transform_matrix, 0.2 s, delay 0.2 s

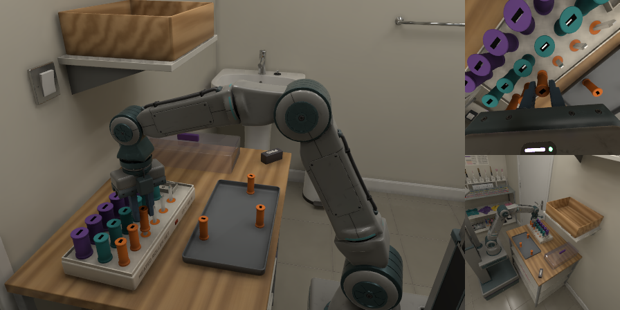R 582 -33 931, 0 0 -100, -66 -75 0, 24. Base. Camera 234 599 1450, 18 -87 -46, -98 -21 1
matrix: 0.748 -0.664 -0.001 0.582 -0.664 -0.748 -0.002 -0.033 0.001 0.002 -1.000 0.931; gripper: 0.024
base: 0.000 0.000 0.000

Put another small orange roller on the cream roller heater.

matrix: 0.748 -0.664 0.000 0.583 -0.664 -0.748 -0.002 -0.033 0.001 0.002 -1.000 0.914; gripper: 0.018
